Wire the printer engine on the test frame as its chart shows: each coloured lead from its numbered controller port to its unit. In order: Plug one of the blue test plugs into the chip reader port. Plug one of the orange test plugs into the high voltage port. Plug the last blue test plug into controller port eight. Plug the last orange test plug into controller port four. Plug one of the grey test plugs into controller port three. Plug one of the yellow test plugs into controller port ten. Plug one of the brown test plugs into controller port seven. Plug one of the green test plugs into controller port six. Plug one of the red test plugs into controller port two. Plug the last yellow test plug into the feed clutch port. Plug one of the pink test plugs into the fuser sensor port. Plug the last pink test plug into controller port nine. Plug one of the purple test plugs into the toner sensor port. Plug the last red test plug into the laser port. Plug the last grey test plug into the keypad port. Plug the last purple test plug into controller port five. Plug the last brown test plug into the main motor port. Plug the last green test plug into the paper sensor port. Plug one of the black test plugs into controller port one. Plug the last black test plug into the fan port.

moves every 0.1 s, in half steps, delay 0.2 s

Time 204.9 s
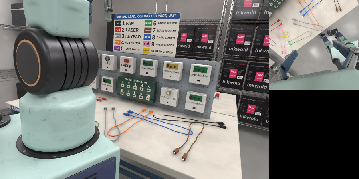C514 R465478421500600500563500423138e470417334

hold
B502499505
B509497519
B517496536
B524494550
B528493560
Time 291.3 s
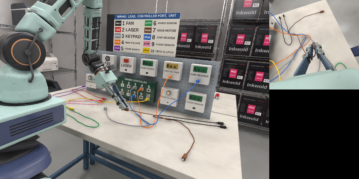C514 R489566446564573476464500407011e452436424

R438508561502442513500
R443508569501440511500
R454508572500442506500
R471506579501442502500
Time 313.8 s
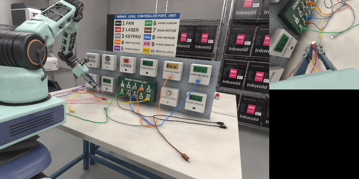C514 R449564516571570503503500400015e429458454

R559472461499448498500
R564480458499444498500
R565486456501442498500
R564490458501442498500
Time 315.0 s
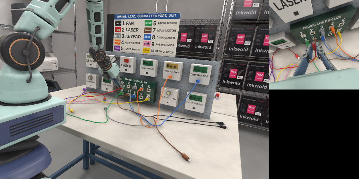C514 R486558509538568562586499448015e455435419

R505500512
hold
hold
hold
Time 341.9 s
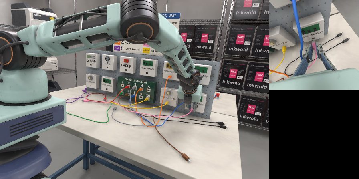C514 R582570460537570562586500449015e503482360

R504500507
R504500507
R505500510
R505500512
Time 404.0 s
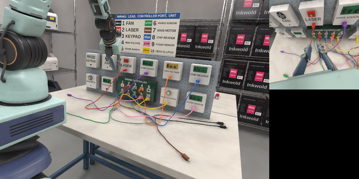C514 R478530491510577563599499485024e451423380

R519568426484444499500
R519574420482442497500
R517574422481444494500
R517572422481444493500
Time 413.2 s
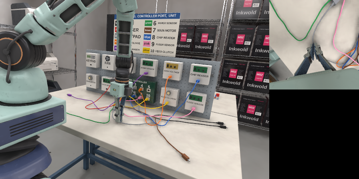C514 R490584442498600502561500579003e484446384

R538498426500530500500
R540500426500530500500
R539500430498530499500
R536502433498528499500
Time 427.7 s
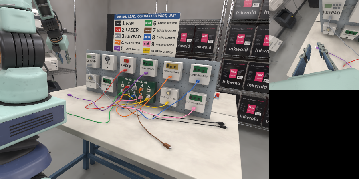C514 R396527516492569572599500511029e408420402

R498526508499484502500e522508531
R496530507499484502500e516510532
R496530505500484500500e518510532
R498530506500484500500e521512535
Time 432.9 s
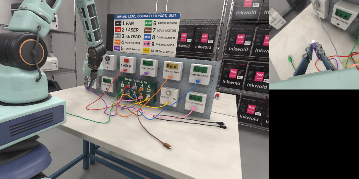C514 R441559498475577559592500539015e438428417

R584496426487532496500
R584496426488532497500
R581496428490530499500
R582496426487530500500
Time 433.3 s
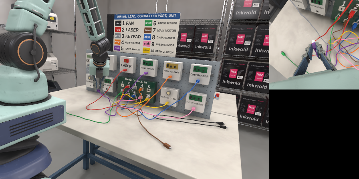C514 R460557482492583554599500515015e436423407

R584496426487532500500
R583498428490532499500
R589498445494532498500
R598498472501530498500
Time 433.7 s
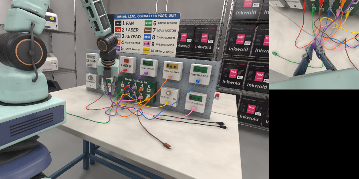C514 R478556465504587548600501491015e437422402

R597500511507530496500
R585504552514532494500
R570504583519530491500
R561504593522526488500
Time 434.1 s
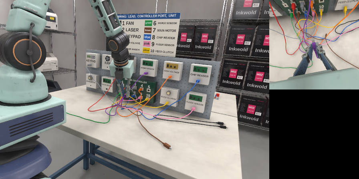C514 R499556462516586548595500468015e443425406

R553504590522520488500
R548502587520512489500
R540502576515506490500e506534560
R530502555513502491500e501528548
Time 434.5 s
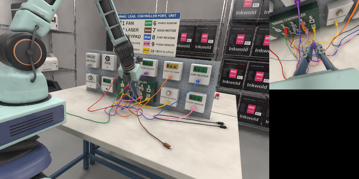C514 R511557481531577557588500452015e449432418

R517500536510500493500
R509498519
R503498511502500499500
R501500504
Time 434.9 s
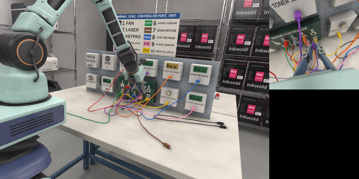C514 R517558492535570562587500451015e449436425

hold
hold
R515502506502500499500
R527502514
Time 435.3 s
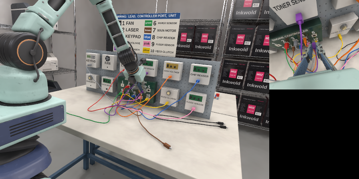C514 R518558493535569563587500451015e449436426

R523500515
R511498514
R505498510
R505500510
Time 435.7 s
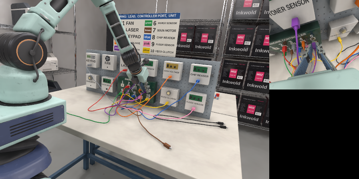C514 R522558496536569563587500451015e452438427

R505500510
R505500510
R505500510
R507500512
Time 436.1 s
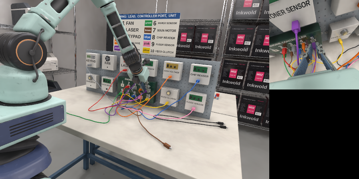C514 R523558498536569563587500451015e453439427

R508500517
R509500519
R510500522
R510500522
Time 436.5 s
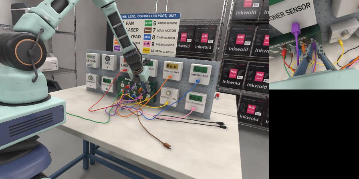C514 R524558499536569563587500451015e453440428

hold
hold
R504500509
R503500505
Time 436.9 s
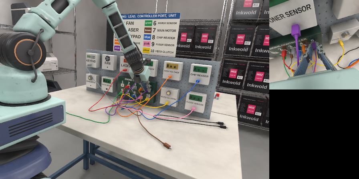C514 R524558500536569562587500451015e454440428

R499500502
R499500502
R498500501
hold
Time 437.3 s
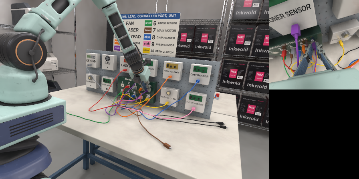C514 R524558500536569563587500451015e453440428

hold
R500500500500500500510
hold
hold
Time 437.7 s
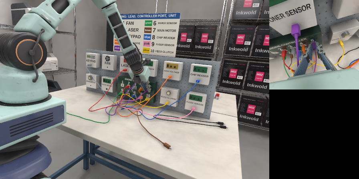C514 R524558500536569563587500450015e453440428

R500500500
R496496493
R487490480
R476482460499500502500
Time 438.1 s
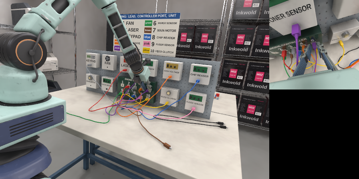C514 R524557499536569563587500451025e453439427

R464472437497500503500
R457466419492508506500
R450466406485522508500
R453476418483528510500
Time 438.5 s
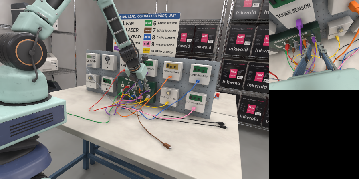C514 R517552486536571560586501448025e447431418

R465488440486526513500
R477496458488522513500
R483496464486522511500
R481494465487520509500
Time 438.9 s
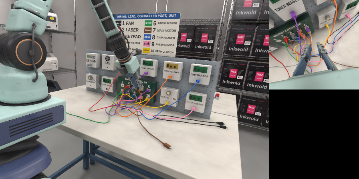C514 R509548472540580545574501433025e439423406

R481494465489520509500
R472492444487532515500
R453488418486546521500
R445484401489554518500
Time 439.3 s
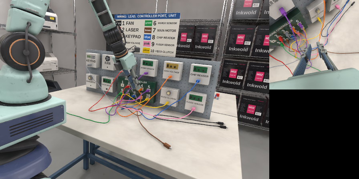C514 R504546463540587530560500420025e437421396

R449484396494558515500
R475488393497558510500
R505494389499558504500
R542500400498558499500
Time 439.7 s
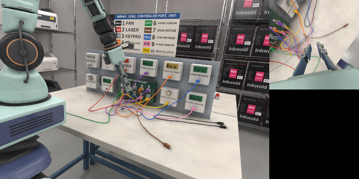C514 R494543440539592509521501402025e425417387

R571506414497560495500
R588510426497558489500
R593514429494558484500
R592522433493558481500
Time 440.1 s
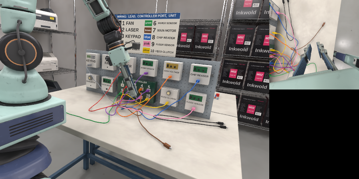C514 R508544420542590490477500403025e430418388

R594534436491558481500e595534555
R581556442487558480500
R566578452483556480500
R549586468483546480500
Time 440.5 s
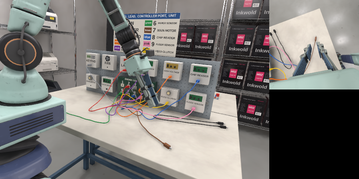C514 R527551406543583465437500422025e450425400

R536586477482534482500
R522568483485518487500
R515550490490506491500
R510528495
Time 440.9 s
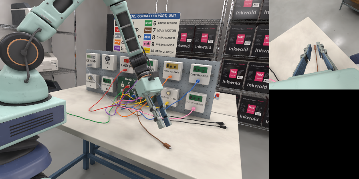C514 R535569400539573444419499442025e467442418

R505516497
hold
R500502500500500500500
hold
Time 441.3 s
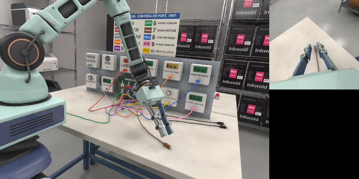C514 R536573399541571442419500442025e469446422

hold
hold
R500512500
R502524501
R503536503e519526512
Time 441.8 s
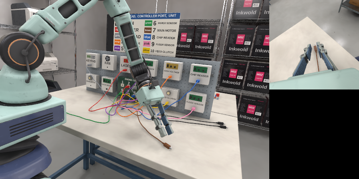C514 R536573399541571442419500442025e470447422

R501540502e521530514
R499536502e514526515
R499522502
R500510500
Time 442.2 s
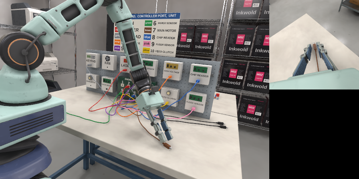C514 R537581399541571442418500442025e473453425

hold
hold
R500500500500500500475
hold
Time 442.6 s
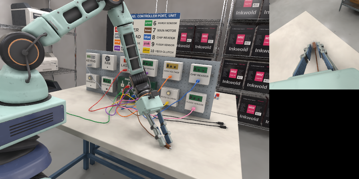C514 R537583400541571442419500442025e474454426

hold
hold
hold
hold
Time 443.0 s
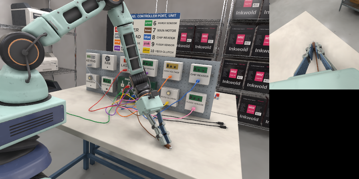C514 R537583400541571442419500442011e474454426

R498498501
R491486508
R483470516
R469450527500498500500
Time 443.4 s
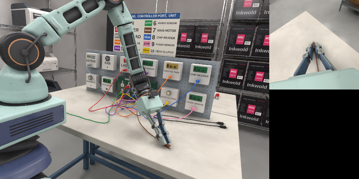C514 R536582400541571442419500442011e473453426

R457434540500494500500
R443430552498486499500
R435436558498478499500
R427454564498472499500e437456488
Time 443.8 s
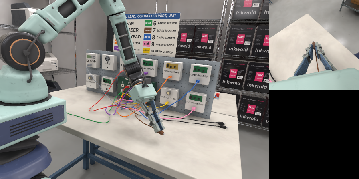C514 R527569409545571446422501437011e461441423

R423472571498468499500
R420488575498466499500
R419500577499466502500
R419504577499464502500
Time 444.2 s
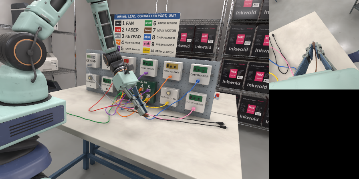C514 R510562424557570457440501420011e448434422

R420506575500464500500
R418506576500464500500
R418504576500466500500
R418504576500466500500e468502516
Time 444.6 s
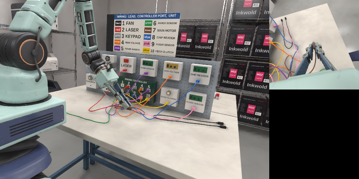C514 R491563441567570474464500407011e437432426

R420506575499464502500
R419506577499464502500
R417506578500464500500
R415506577500464500500
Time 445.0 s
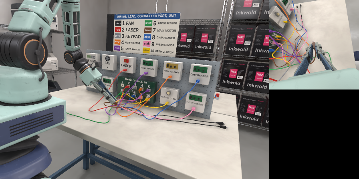C514 R473563458571570493490500401011e430433430

R418506576500464500500
R418506576502464501500
R417504578502464501500
R418504576500464500500
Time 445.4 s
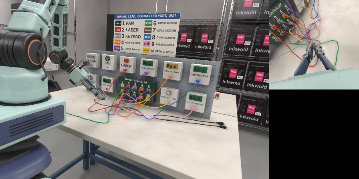C514 R454565475571569512517500402011e422436435

R415506577500464500500
R415506577501464502500e482516518
R415504577501464502500
R418504576502462501500
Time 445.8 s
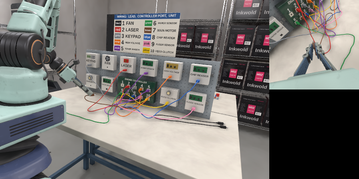C514 R436566492565569530543499410011e416440439

R416504575500462500500
R415504577500464500500
R418506580501464502500
R431506588501464502500
